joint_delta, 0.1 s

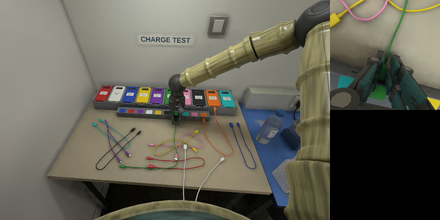R joints 116 34 38 107 -72 -53 71, 696 -190 839, -6 0 -100, 26 96 -1, 14. Torso joints 645. Base. Camera 126 -15 1496, 70 -14 -70, -19 -98 0

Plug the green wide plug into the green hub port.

R512496488514471520527512 B500500500
